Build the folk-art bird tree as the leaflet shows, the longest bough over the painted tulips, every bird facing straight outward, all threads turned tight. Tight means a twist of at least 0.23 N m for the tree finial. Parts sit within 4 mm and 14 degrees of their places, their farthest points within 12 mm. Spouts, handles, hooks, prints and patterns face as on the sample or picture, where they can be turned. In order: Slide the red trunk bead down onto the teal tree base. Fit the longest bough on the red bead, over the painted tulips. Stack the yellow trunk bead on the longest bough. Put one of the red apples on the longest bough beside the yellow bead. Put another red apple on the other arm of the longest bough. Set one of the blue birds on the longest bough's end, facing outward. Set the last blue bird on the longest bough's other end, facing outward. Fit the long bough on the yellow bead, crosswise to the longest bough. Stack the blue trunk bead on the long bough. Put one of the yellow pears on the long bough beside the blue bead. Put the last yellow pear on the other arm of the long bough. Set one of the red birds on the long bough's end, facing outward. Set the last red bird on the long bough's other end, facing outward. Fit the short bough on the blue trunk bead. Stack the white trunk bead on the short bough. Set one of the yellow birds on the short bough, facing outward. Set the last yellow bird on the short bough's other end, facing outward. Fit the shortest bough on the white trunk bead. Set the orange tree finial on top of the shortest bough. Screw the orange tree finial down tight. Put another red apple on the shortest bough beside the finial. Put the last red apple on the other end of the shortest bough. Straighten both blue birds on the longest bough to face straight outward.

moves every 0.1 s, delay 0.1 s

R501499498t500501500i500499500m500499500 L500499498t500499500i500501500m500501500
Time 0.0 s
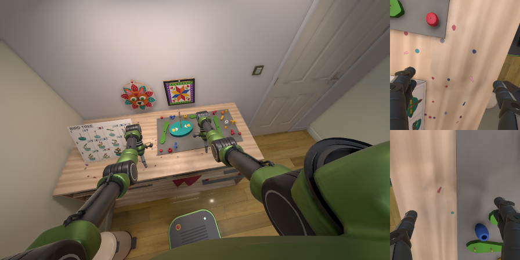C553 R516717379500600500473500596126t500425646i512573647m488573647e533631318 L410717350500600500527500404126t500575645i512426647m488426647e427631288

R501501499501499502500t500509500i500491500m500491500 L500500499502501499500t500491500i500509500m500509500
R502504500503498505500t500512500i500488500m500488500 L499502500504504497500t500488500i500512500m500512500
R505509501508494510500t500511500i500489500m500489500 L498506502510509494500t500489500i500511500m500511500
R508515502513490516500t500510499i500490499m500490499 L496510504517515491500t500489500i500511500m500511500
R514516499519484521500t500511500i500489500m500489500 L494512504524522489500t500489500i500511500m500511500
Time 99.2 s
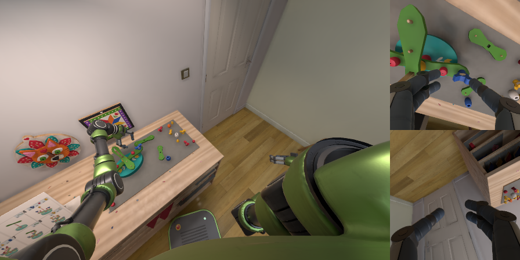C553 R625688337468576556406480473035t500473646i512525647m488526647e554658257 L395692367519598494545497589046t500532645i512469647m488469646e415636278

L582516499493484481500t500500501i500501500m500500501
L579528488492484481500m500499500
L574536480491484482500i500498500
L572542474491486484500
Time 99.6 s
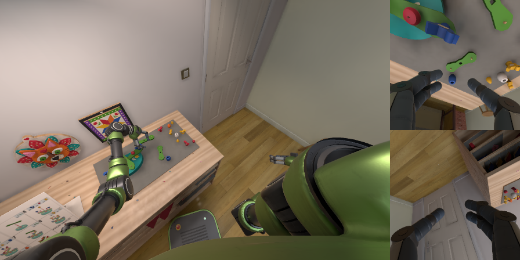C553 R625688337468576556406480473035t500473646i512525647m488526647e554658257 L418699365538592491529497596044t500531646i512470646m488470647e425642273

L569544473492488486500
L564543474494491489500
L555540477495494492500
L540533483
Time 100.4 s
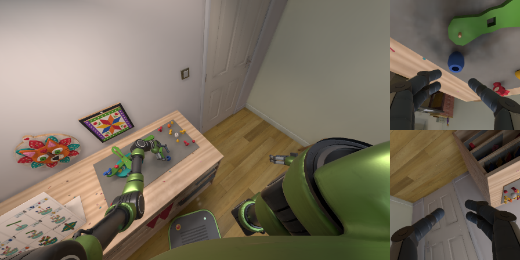C553 R625688337467576556406480473035t500473646i512525647m488526647e554658257 L447721354553584488517503599045t500531646i512469646m488469647e435650262

hold
hold
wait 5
L499505499
L499512500
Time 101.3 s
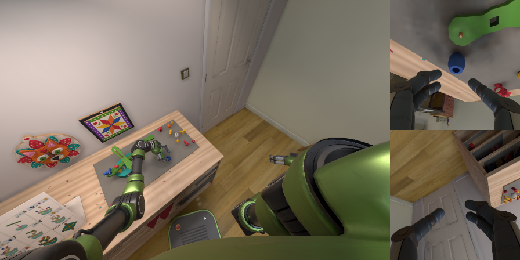C553 R625688337468576556406480473035t500473646i512525647m488526647e554658257 L447721354553584489517503599045t500531646i512469646m488469647e435650263

L499520500
L499524500
L499523499
L500520498t500495499i500504500m500504500
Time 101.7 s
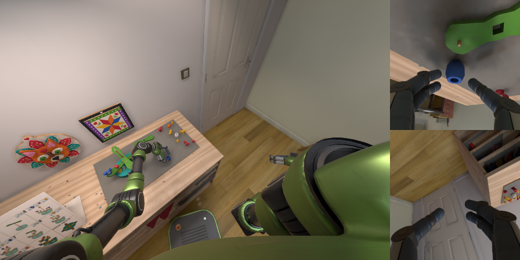C553 R625688337468576556406480473035t500473646i512525647m488526647e554658257 L447728355553584488517503599045t500531646i512469646m488469647e434648266

L500512498t500494499m500505500
Lt500494500i500504500
Lt500495500i500504500m500505500
Lt500496500i500504500m500505500
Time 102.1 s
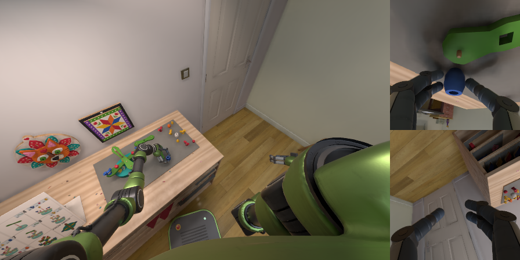C553 R625688337468576556406480473035t500473646i512525647m488526647e554658257 L447732354553584489517503599035t500525645i512474646m488474646e434647267

Lt500495500i500504500m500505500
Lt500495500i500504500m500505500
Lt500499500i500499500m500501500
Lt500497499i500502500m500503499
Lt500494497i500505498m500506498
hold
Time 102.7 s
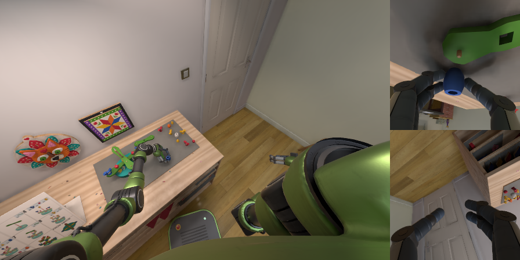C553 R625688337467576556406480473035t500473646i512525647m488526647e554658257 L447732354553584489517503599030t500523646i512476647m488476647e434647267

Lt500493498i500506499
hold
hold
L499496499i500505499
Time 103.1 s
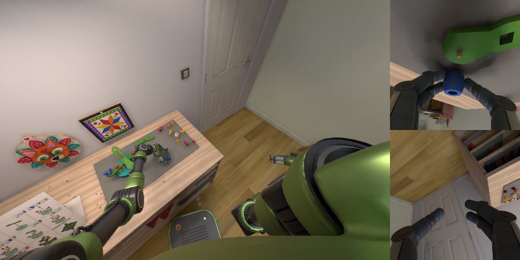C553 R625688337468576556406480473035t500473646i512525647m488526647e554658257 L447732354553584489517503599028t500522645i512477647m488477646e434647267

L499491499
L498479499
L494466498
L478452496
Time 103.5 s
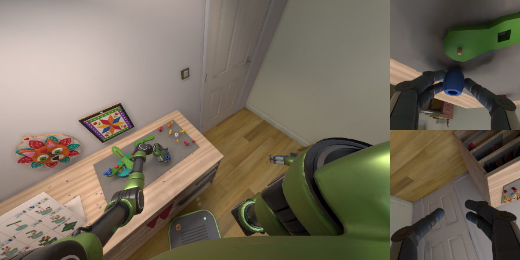C553 R625688337468576556406480473035t500473646i512525647m488526647e554658257 L447728354553584489517503599028t500522645i512477647m488477646e434649265

L460443493
L444440490
L436441489
L432444488
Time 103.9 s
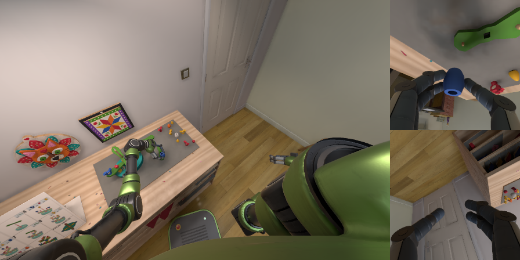C553 R625688337467576556406480473035t500473646i512525647m488526647e554658257 L434710353553584489516502599028t500522645i512477647m488477646e430650261

L431444488
L431444488
L431444488499500501500
L431444488
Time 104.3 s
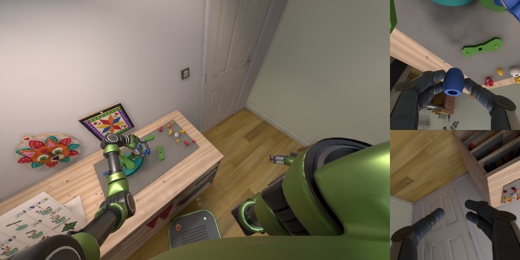C553 R625688337467576556406480473035t500473646i512525647m488526647e554658257 L410690348553584489516503599028t500522645i512477647m488477646e422647263

L431445488
L432446488
L436450489
L446460490
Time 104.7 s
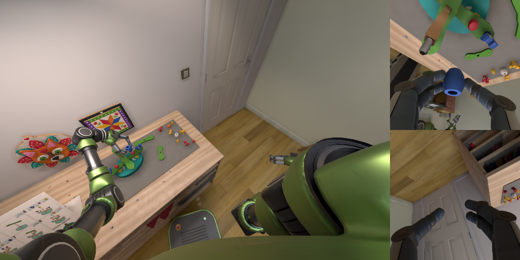C553 R625688337468576556406480473035t500473646i512525647m488526647e554658257 L388673345552584489516503599028t500522645i512477647m488477646e409640268

L459473492
L474486494
L486496496
L494500498
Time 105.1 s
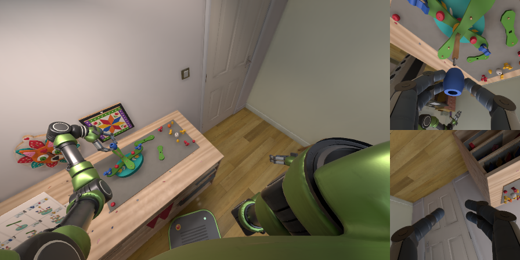C553 R626688337468576556406480473035t500473646i512525647m488526647e555658257 L377666343552584489516503599028t500522645i512477647m488477646e403635270

hold
hold
hold
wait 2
L501499499
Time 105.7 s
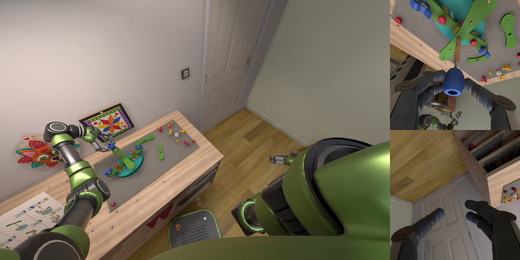C553 R625688337468576556406480473035t500473646i512525647m488526647e554658257 L376666343552584488516504599028t500522645i512477647m488477646e402635270

L502499499
hold
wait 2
L501501499500500502500
L501503499500500504500
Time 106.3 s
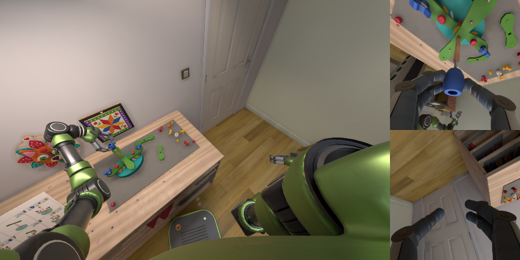C553 R625688337468576556406480473035t500473646i512525647m488526647e554658257 L376666343552585488516504599028t500522645i512477647m488477646e402635270

L501506499
L501508499
L501511499
L500512499
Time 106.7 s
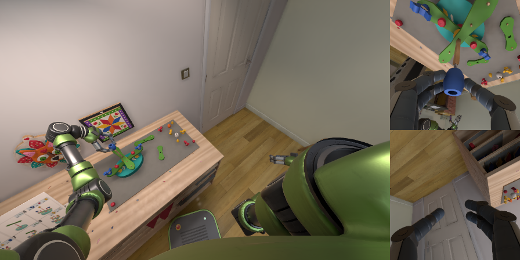C553 R625688337468576556406480473035t500473646i512525647m488526647e554658257 L376670343549586488516504599028t500522645i512477647m488477646e403636269

L500514499
L500514499
L500514499
L501514499
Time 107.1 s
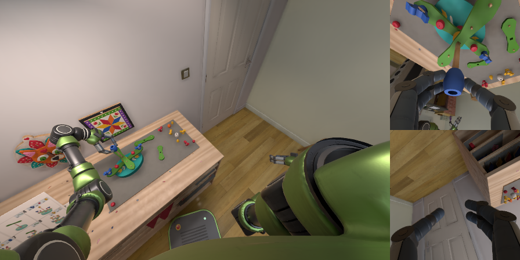C553 R625688337468576556406480473035t500473646i512525647m488526647e555658257 L376674343549586488516504599028t500522645i512477647m488477646e404636269

L500519499
L501527499
L500536499
L500541499
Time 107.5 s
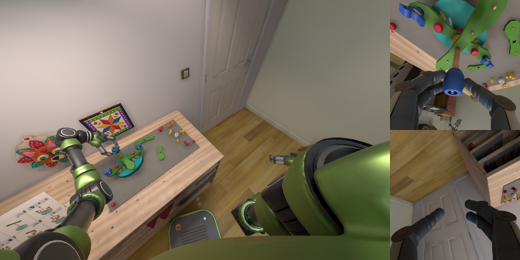C553 R625688337468576556406480473035t500473646i512525647m488526647e554658257 L376682343550586488516504599028t500522645i512477647m488477646e404637268

L500541499
L501537498
L501529498
L501521499
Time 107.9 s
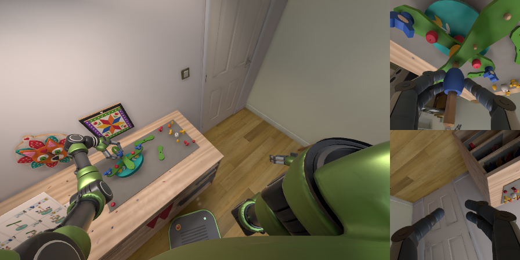C553 R625688337468576556406480473035t500473646i512525647m488526647e555658257 L376695343550586488516504599028t500522645i512477647m488477646e404637269

hold
hold
L500501499
hold
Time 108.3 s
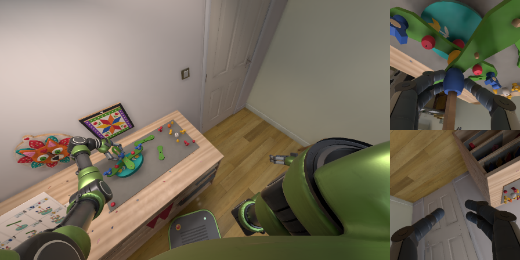C553 R625688337468576556406480473035t500473646i512525647m488526647e554658257 L376698343549586488516504599028t500522645i512477647m488477646e404636269

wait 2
L501499499t500497499i500503499m500503499
L501498499t500499500i500501500m500501500
Lt500502500i500498500m500498500
L500497499t500503500i500497500m500497500
L498496499t500504500i500496500m500496500
L495494500t500507500i500493500m500494500
L486487499t500507500i500495500
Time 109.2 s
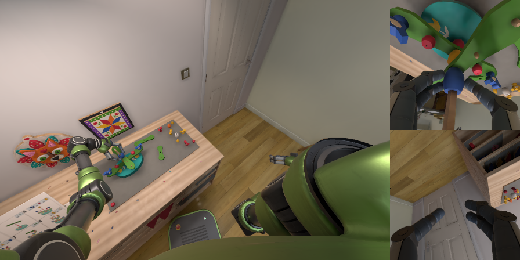C553 R625688337468576556406480473035t500473646i512525647m488526647e554658257 L376697343549586488516504599036t500526645i512473647m488473647e404636269

L479482495501499501500i500497500
L475485475502496506500
L477494452504492512500
L483505433507487519500
